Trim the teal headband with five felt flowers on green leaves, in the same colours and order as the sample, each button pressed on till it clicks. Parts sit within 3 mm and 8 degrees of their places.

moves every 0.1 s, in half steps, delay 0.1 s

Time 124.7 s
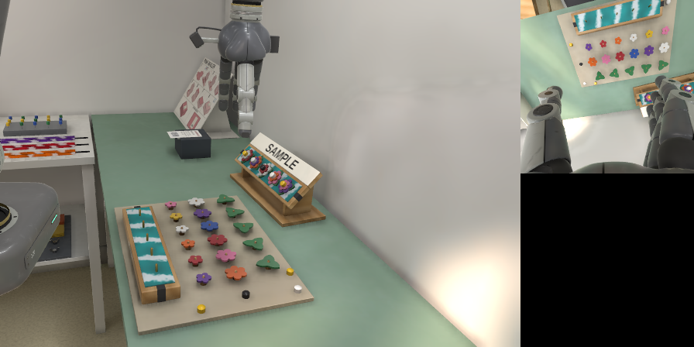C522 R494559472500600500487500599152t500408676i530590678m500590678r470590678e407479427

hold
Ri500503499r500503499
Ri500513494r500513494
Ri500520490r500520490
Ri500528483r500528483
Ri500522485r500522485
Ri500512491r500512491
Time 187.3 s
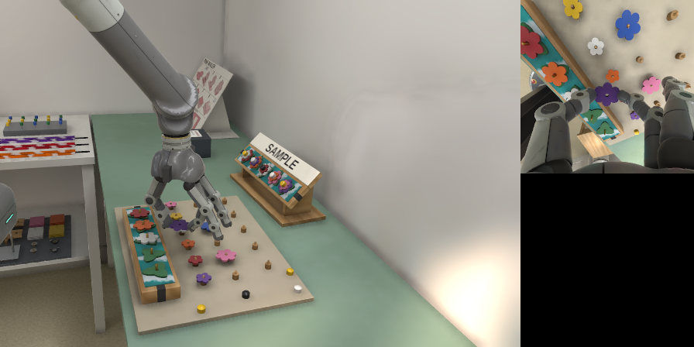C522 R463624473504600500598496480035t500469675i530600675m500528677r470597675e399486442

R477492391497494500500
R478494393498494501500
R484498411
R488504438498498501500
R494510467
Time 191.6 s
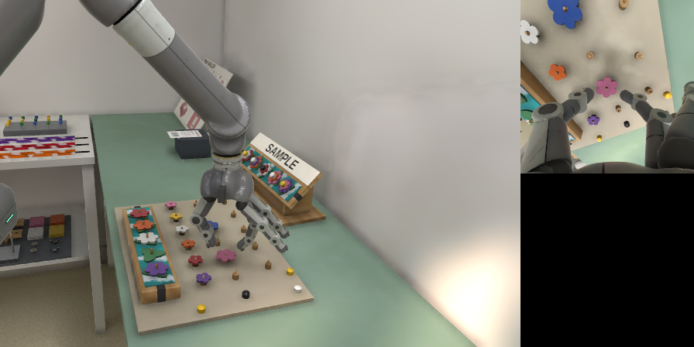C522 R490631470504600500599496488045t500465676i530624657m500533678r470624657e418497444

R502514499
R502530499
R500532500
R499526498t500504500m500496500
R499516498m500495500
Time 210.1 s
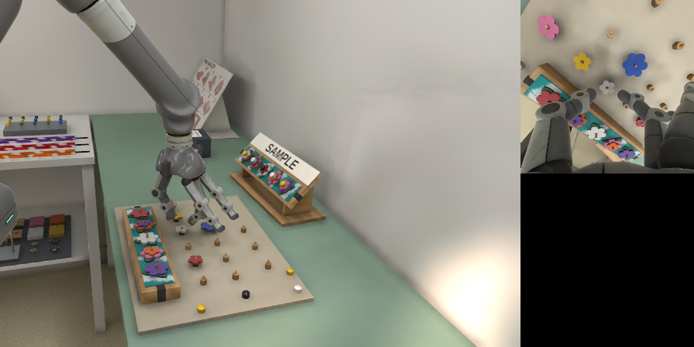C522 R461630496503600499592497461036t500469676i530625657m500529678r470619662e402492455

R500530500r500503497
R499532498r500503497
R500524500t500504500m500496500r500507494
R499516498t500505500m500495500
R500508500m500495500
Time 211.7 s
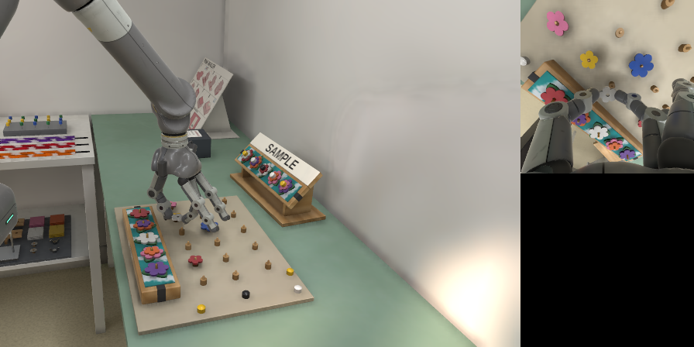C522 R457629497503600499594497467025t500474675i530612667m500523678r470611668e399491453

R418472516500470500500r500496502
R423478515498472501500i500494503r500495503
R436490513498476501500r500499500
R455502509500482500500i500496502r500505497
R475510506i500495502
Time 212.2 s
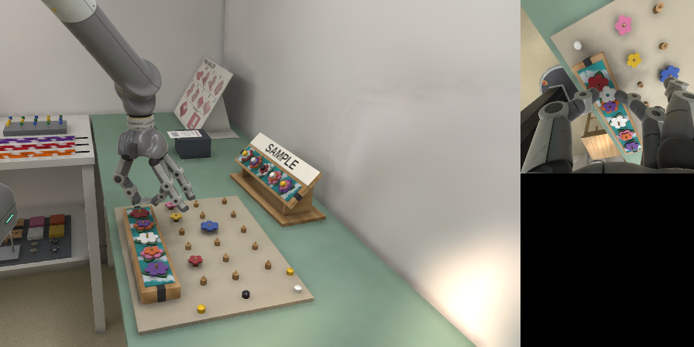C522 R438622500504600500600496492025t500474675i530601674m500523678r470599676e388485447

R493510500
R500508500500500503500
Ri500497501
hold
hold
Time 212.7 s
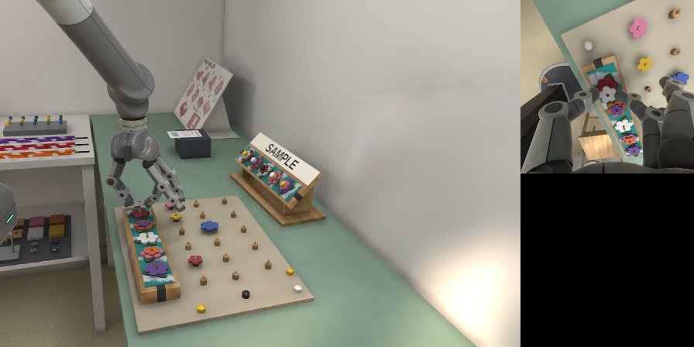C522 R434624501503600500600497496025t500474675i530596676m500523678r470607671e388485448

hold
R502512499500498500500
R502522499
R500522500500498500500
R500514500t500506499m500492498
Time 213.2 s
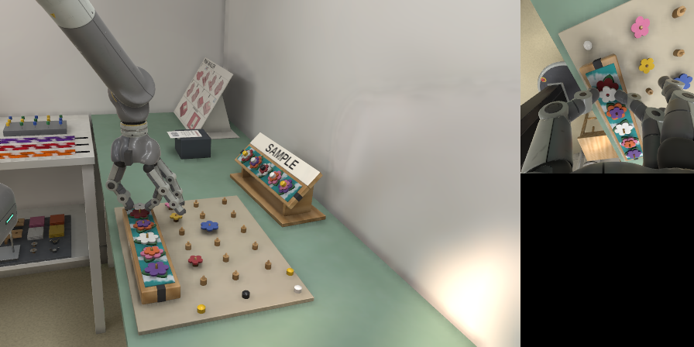C522 R435627501503600500600497497025t500474675i530594676m500523678r470607671e389486449

R500506500t500502499m500497499
R500504500t500499500m500501500
Rt500498500m500502500
Rt500497500m500504500
Rt500497500
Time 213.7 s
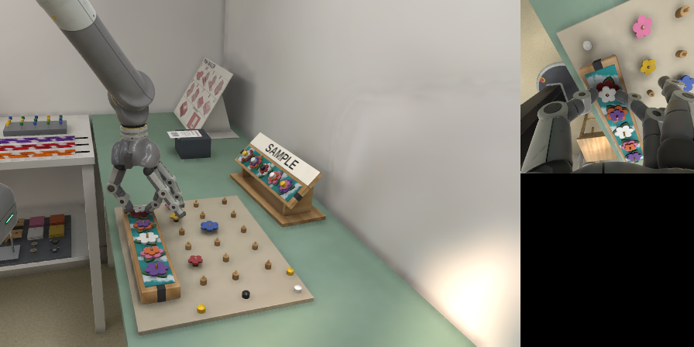C522 R435629501503600500600497498028t500472676i530594676m500523677r470607671e390486450

Rm500504501
Rm500504501
Rm500504501
Ri500509496r500505497
R500498500i500519490r500511492
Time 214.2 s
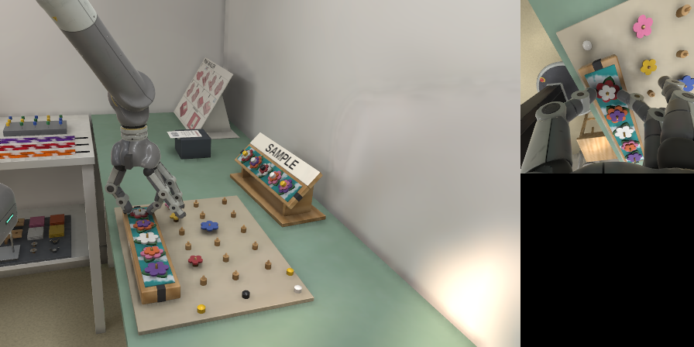C522 R435629501503600500600497498035t500470676i530594676m500528678r470608671e390486450

R500490500500498500500i500520489
R502482503500496500500i500517488r500506495
R509482516500488500500i500513490r500505495
R515488528500478500500t500499500r500507494
R520494539500472500500i500506495r500508493
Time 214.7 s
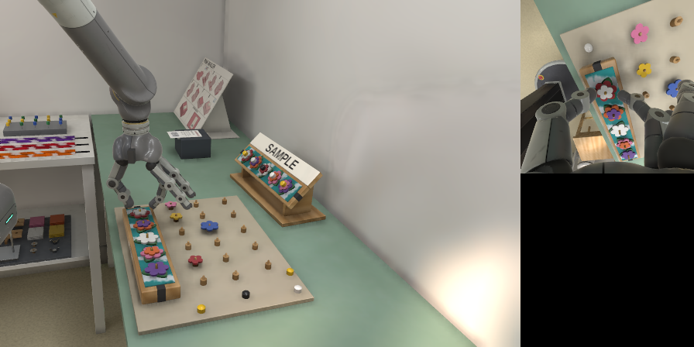C522 R436626504503600500600497505035t500469676i530621661m500528678r470617663e390486449

R524498544500468500500
R525500546500466500500
R528502546500466500500
R526504548500466500500
R526506548502466499500
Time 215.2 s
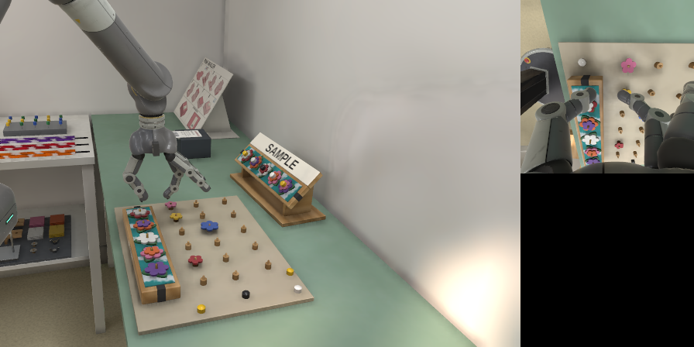C522 R442626516503600501594497535036t500469676i530624657m500528678r470624657e396490455

R525508546502466499500
R524510544502468499500e521524527
R520512535500472500500
R513512525500480500500
R506514513502490499500
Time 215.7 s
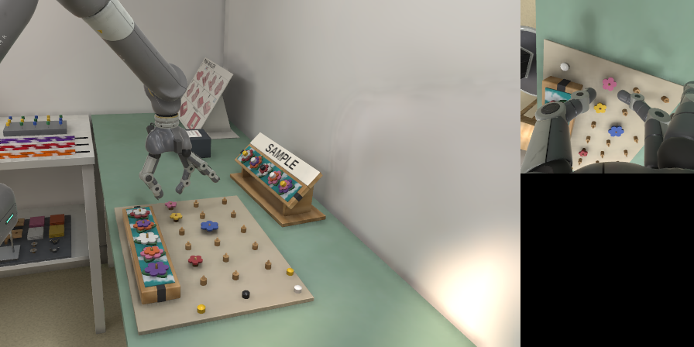C522 R449628528502600501579497561036t500469676i530624657m500528678r470624657e403497462

R501512502
R499508498
hold
hold
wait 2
R502514499
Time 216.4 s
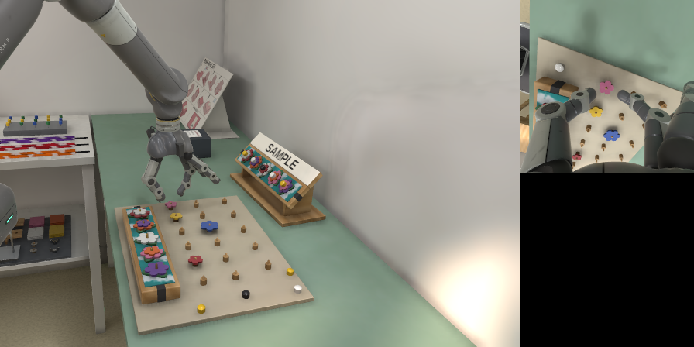C522 R449631529503600502577496563036t500469676i530624657m500528678r470624657e404499464

R502528499
R500532500
R500526500t500504500m500497500
R500516500t500505500m500496500
R500508500t500505500
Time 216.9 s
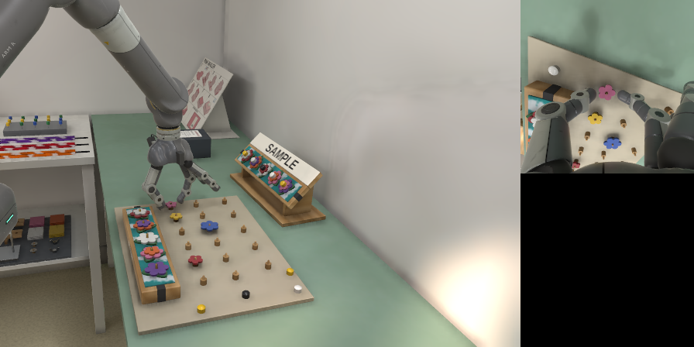C522 R449637528503600502577497563036t500469676i530624657m500528678r470624657e406501466

Rt500505500m500496500
Rt500505500m500496500
R500500500t500501500m500498500
Rt500503498i500497503m500494498r500497503
R500498500t500506497i500493506m500489496r500493506
R500480500t500507497i500493506r500493506
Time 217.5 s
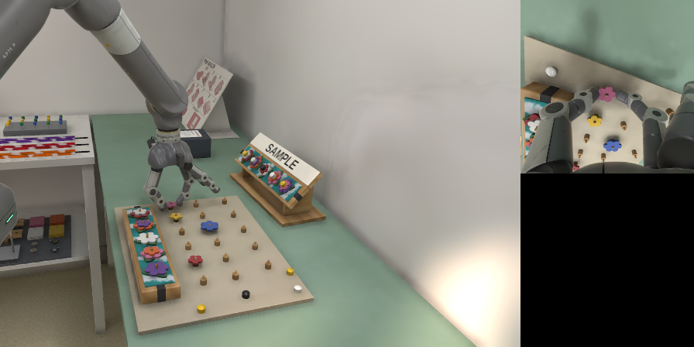C522 R449638529503600502577496563027t500474676i530624658m500525678r470624657e407502466

R501460494t500508498i500492506m500489497r500492506
R504456468500496500500t500507498i500492506r500492506
R505466438500492500500i500492506r500492506
R509476413500490500500i500492505r500492505
R509480398498490501500i500492505r500492505
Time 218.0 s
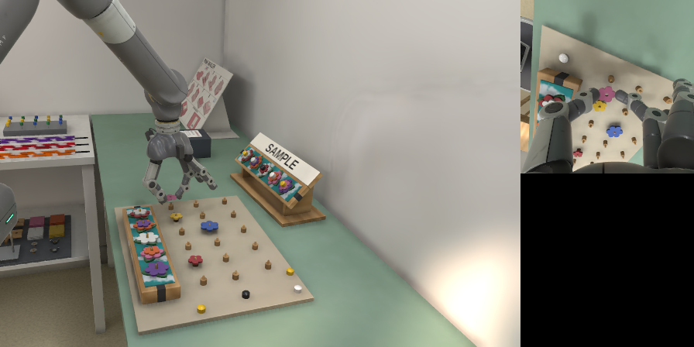C522 R450630522503600502575496565025t500475675i530612667m500524678r470612667e404496459

R510484395498490501500i500493504r500492505
R508486394498490501500i500492504r500492505
R508488394500488500500r500492504
R510488393498488501500i500494503
R511488394498490501500i500494503
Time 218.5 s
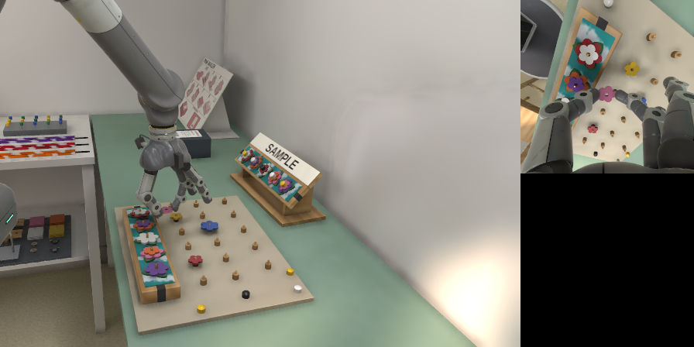C522 R452625493503600503568496573025t500475675i530600674m500524678r470600674e400487442

R511490394498490501500r500497501
R510492393498490501500
R510492393498490501500
R510492393498490501500
R508494397498490501500
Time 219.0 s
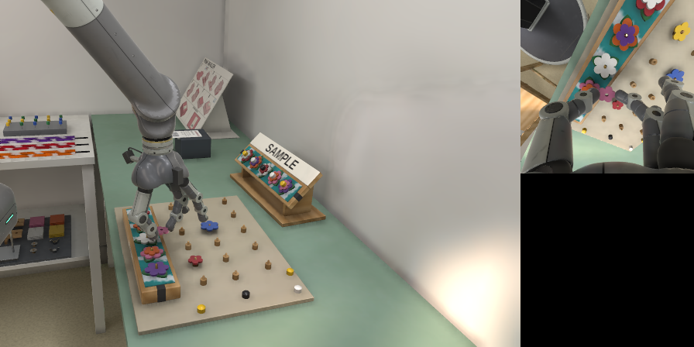C522 R456622464502600503560496580025t500475675i530595676m500524678r470595676e395482428

R508500414498490501500
R507506437
R504510468497496500500
R500512490
R500508500500500500500
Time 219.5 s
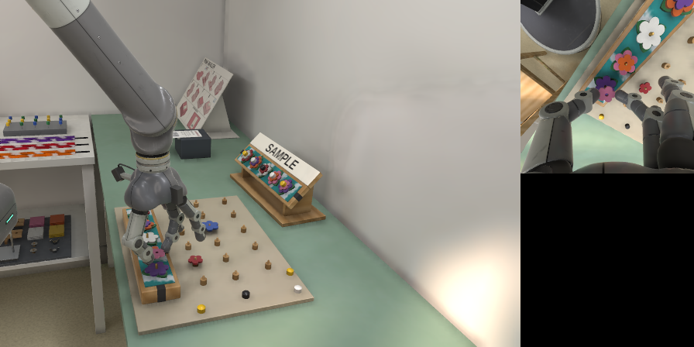C522 R458623444502600503554496584025t500475675i530595676m500524678r470595676e393481422

hold
R500500500
hold
hold
hold
R500512500500504500500
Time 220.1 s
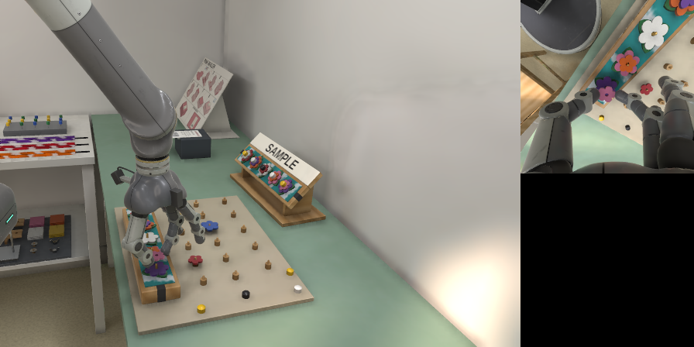C522 R457624444502600503554496584025t500475675i530595676m500524678r470595676e394481422

R499524498
R499522498500502500500
R500512500t500505499m500491497
R498506501t500502500m500497499
R500504500t500499500m500501500
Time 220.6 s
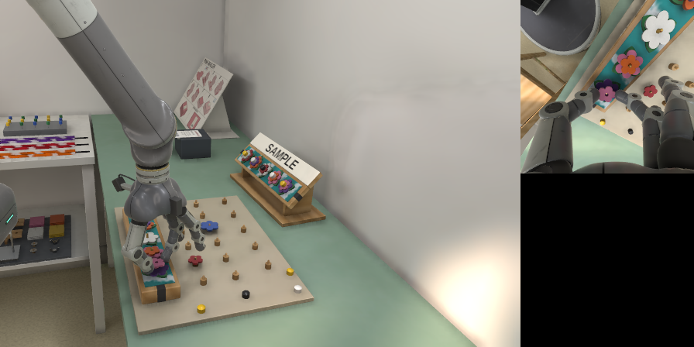C522 R457628443502600503556496583025t500475675i530595676m500524678r470595676e397482423

Rt500498500m500502500
Rt500497500m500503500
R500502500t500497500m500503500
Ri500502499r500502499
R500500500t500498500i500510495r500510495
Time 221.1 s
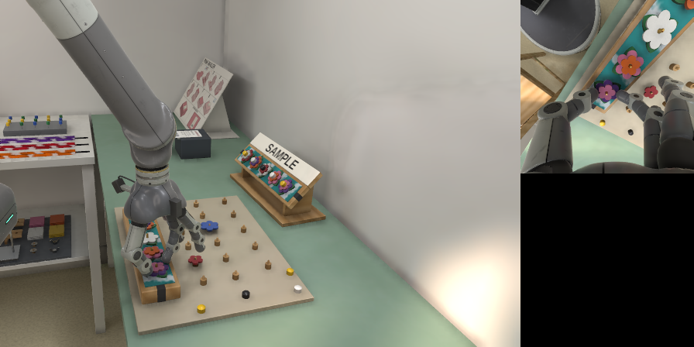C522 R457629444502600503556496583032t500472676i530595676m500527678r470595676e398482423

hold
hold
R500490500t500499500i500512493r500511493
R501480502500496500500i500515490r500514491
R510480510500488500500t500499500i500513490r500516489
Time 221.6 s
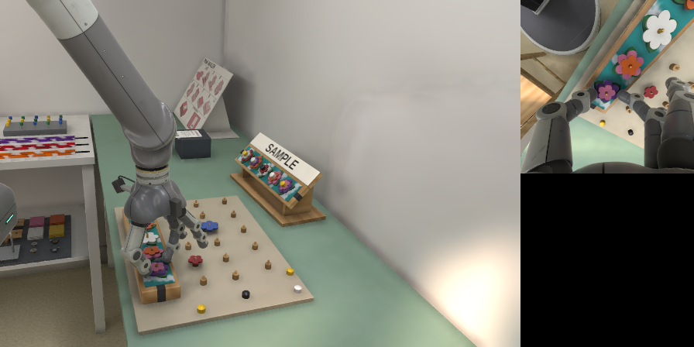C522 R457628444502600503556496583035t500470676i530607671m500528678r470606670e397482423

R518484519500480500500i500509493r500511492
R527490528500472500500i500508494m500501500r500507494
R527492532500470500500
R530496535500468500500i500503498r500503498
R531498537500466500500i500502498
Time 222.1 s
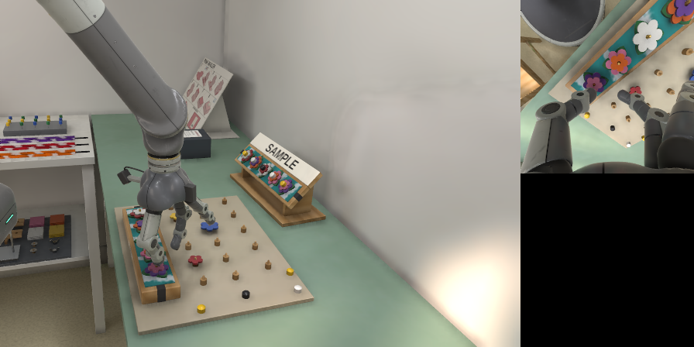C522 R462624449501600503537496593036t500469676i530623659m500529678r470623658e398483424

R533502536500466500500
R531504534500468500500
R531508534500468500500
R529514534500468500500
R521520522502474499500
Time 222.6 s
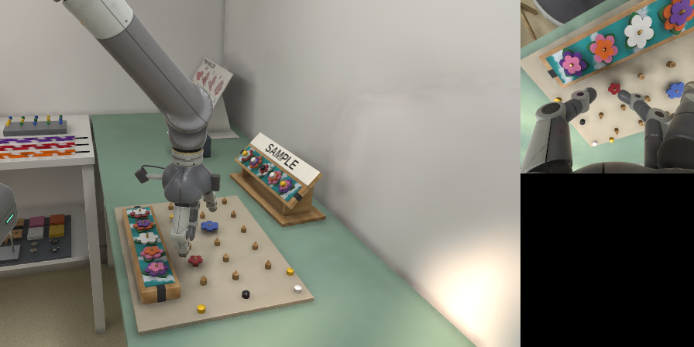C522 R471625459500600503506497600036t500469676i530625657m500529678r470625657e408487426

R511522512502482499500
R505518504502490499500
R501514502
hold
hold
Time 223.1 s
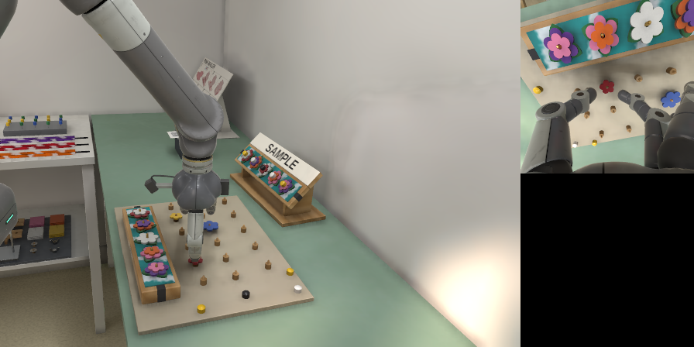C522 R474630463499600504491496599036t500469676i530625657m500529678r470625657e414490427

R500500500
hold
hold
hold
R500516500
R502530499
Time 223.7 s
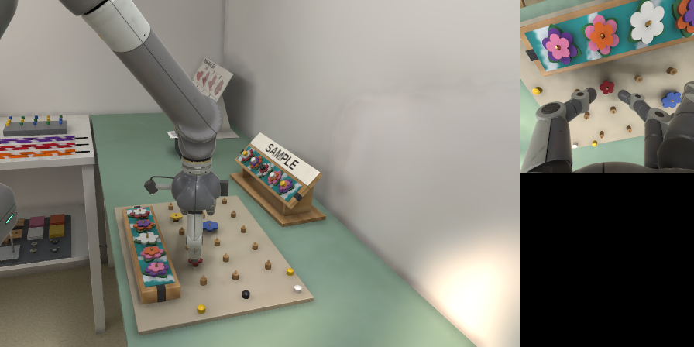C522 R474630463500600504491496600036t500469676i530625657m500529678r470625657e414490427

R500532500
R500526500499500498500t500504500m500496500
R499516498t500505500m500495500
R500510500
Rt500505500m500495500
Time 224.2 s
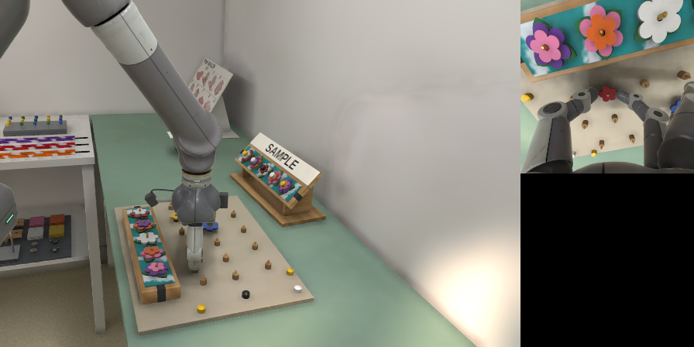C522 R474637463500600503491497600030t500472676i530625657m500526678r470625657e418493429

Rt500501500m500495500
Rt500501499m500498499
Rt500504499i500496503m500494498r500496503
R499498498t500508498i500493506m500490496r500493506
R499482498i500493506m500489496r500493506
R497464500500498500500t500508498i500492506m500488497r500492506
R482454505500492500500i500492506r500492506
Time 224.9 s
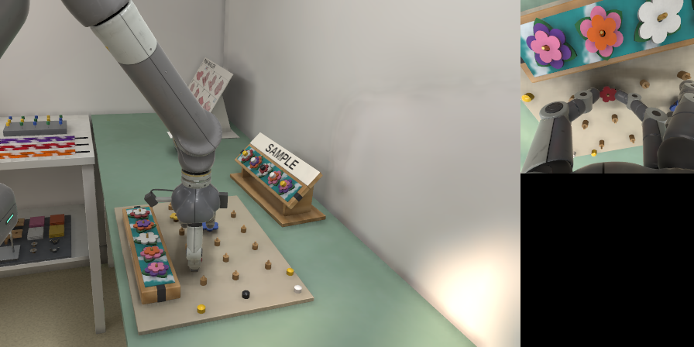C522 R474636463500600503491497600025t500475676i530619662m500523678r470619662e417493429

R460454513500484500500i500492506m500489497r500492506
R440460523500474500500i500492505r500492505
R425468526500470503500i500492505r500492505
R419474528500470503500i500492505m500488496r500492505
R419480528500470500500i500492505r500492505
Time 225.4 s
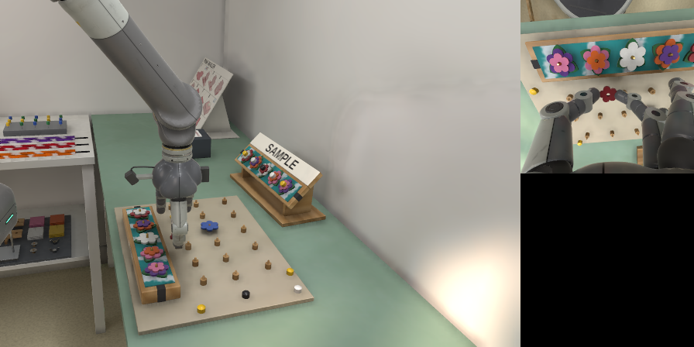C522 R462625467500600503473497596025t500475676i530607670m500523678r470607670e404485427

R432490521500474500500
R453500516500482503500
R477508509500490503500
R492512503
hold
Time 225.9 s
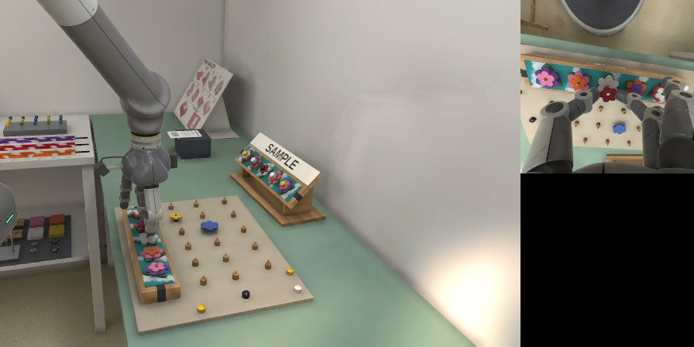C522 R446623472499600503454497589025t500475676i530599675m500523678r470599675e395482427

R502502499
R502500499
hold
hold
R500512500500498500500
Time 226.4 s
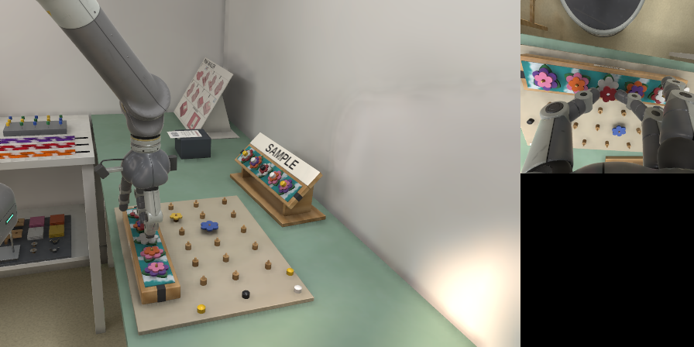C522 R446624472498600503454497589025t500475676i530599675m500523678r470599675e396482427

R502522499
R502522499500498500500
R500514500t500505498m500491497
R500506500t500502499m500497499
R500504500t500499500m500501500
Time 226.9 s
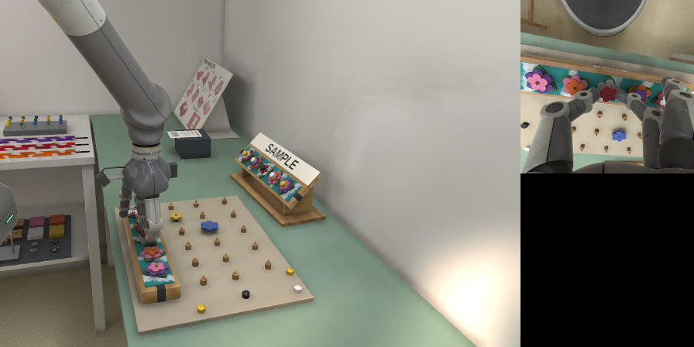C522 R446628472498600503453497588025t500475676i530599675m500523678r470599675e400484428

Rt500498500m500502500
Rt500497500m500504500
Rt500496500m500505501
Rm500505501
R500502500m500505501
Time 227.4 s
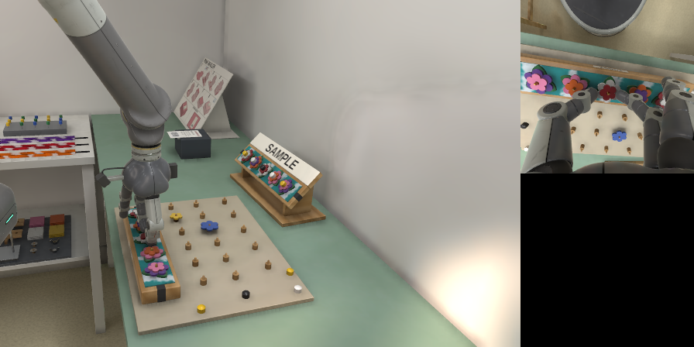C522 R446629472498600503453497588032t500471676i530599675m500526677r470599675e400484428

Rm500505501
Ri500509494m500502500r500510494
Ri500515491m500499500r500514491
R500496500i500520487m500499500r500515491
R500488500i500514490r500514490
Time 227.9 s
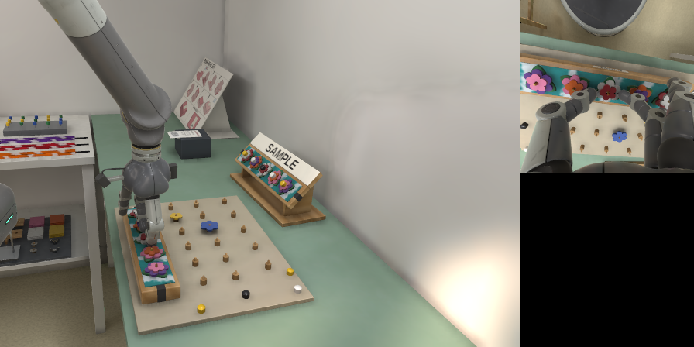C522 R446629472498600503453497588037t500469676i530610668m500530678r470609669e400484428

R500480500i500507494r500512490
R500472500i500505496r500509492
R500470500r500506495
R500476500
R500486500i500505496
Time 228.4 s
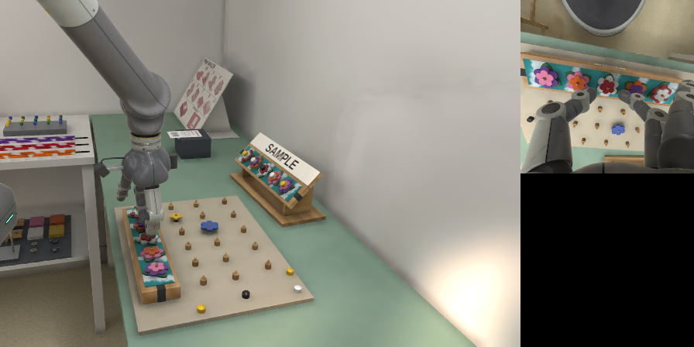C522 R446622472499600503453497588037t500469676i530620661m500529678r470625657e396482426

Ri500504496
hold
hold
Rt500496501m500503501
Rt500482505m500517504
Rt500460506m500539505
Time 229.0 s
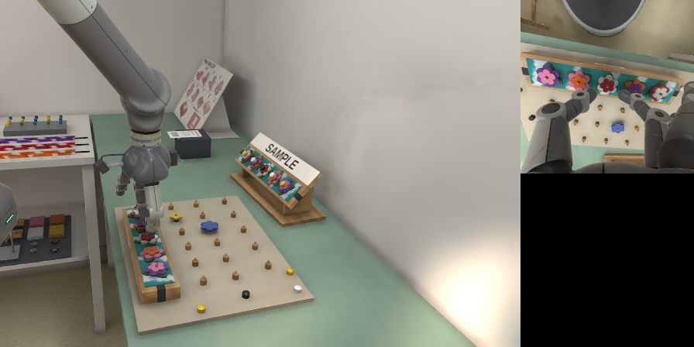C522 R446621472498600503453497588037t500469676i530624657m500530678r470625657e394481426

Rt500446500m500547501
Rt500454496m500543496
Rt500472494m500527494
Rt500487496
Rt500494497
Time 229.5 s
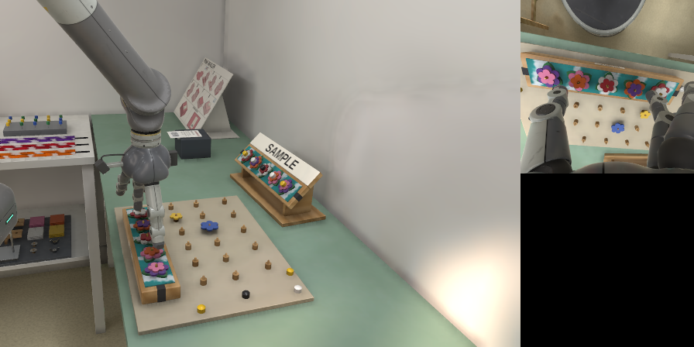C522 R446621472498600503453497588149t500413679i530625657m500586680r470625657e394481426

hold
R503500498t500506499m500492500
R508500497500502500500t500511499m500488500
R512500496500504500500t500511500m500489500
R514500495500506500500t500509499m500490499
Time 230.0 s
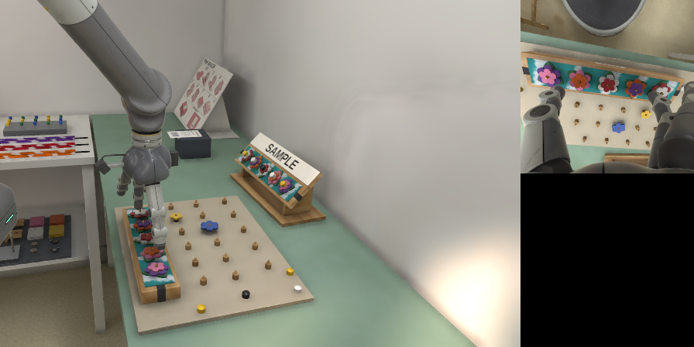C522 R447621472498600503453497588144t500415677i530625657m500582679r470625657e395482426

R515500494500506500500t500507500m500489500
R517500493500506500500t500507500m500489500
R521500492500508500500t500507500m500488500
R528500490500510500500t500507500m500489500
R530502491500510500500t500507500m500489500
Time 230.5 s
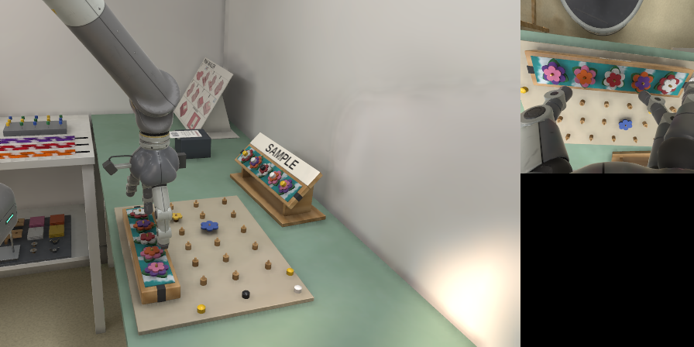C522 R452622470498600503459497591116t500427676i530625657m500566678r470625657e397482426

R530502491500510500500t500508499m500488500
R532500490502512499500t500508499m500488500
R537500486500514500500t500509500m500488496
R541502486500514500500t500509500m500488490
R542504487499514498500t500510500m500487483
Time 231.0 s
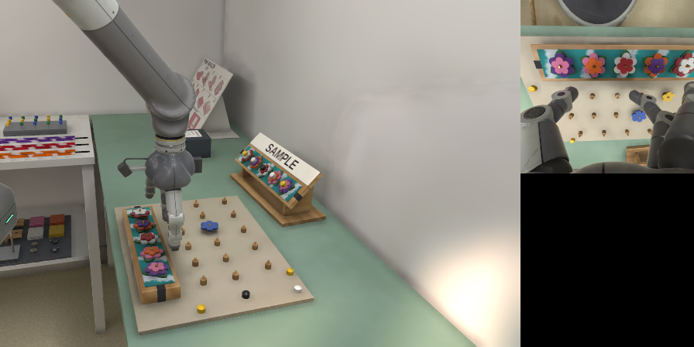C522 R461622467498600503469496595087t500437676i530625657m500548677r470625657e402484426

R540502487499516498500t500510500m500489486
R540502487500516500500t500509499m500490492e517508507
R541502486502514499500t500511492m500490497
R541502488500514500500t500512487m500488499
R541500486500514500500t500512484m500495500
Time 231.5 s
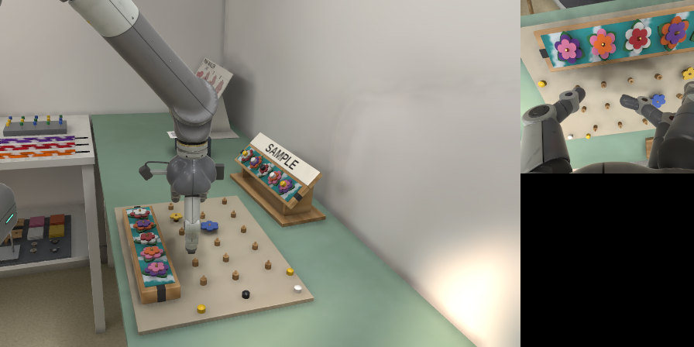C522 R472623464499600504483496599055t500451674i530625657m500529660r470625657e408487427

R541502486499514498500t500512488m500495500
R541502486499516498500t500509493m500497500
R540502487500516500500t500507498
R541504486502514499500t500505500
R541504486502514499500t500505501
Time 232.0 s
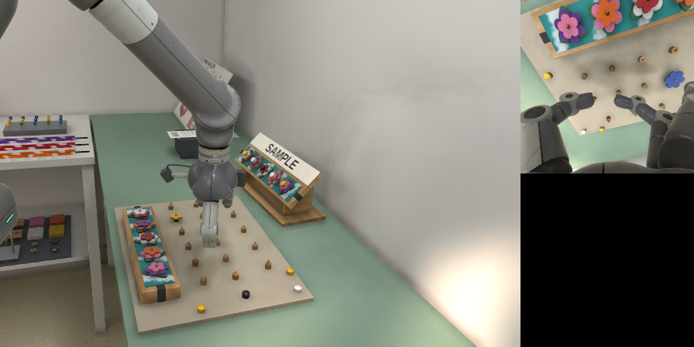C522 R484623460499600503498497600029t500468657i530625657m500521660r470625657e415491427

R540502487499514498500t500507500
R542502487499514498500
R542504487500514500500t500505500
R541504486500516500500t500500499i500499501m500497499
R540504487500516500500t500502500i500501500m500499500
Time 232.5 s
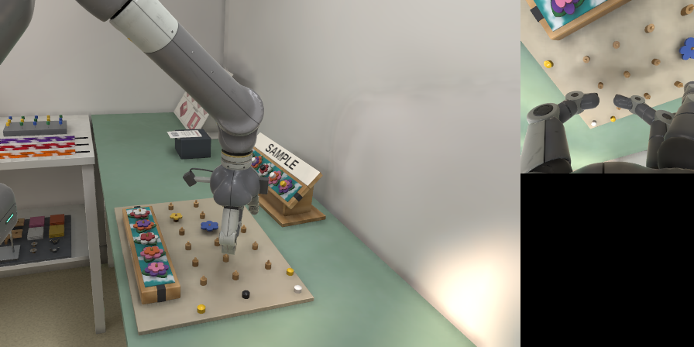C522 R495624457500600503512497599021t500476658i530625657m500520660r470625657e421495427

R540502487500514500500t500500499i500499501m500498499
R541504486499514498500t500502500i500499500m500501500
R541506486500514497500i500499500
R541504488502514499500
R541504486500516500500i500503497m500501501
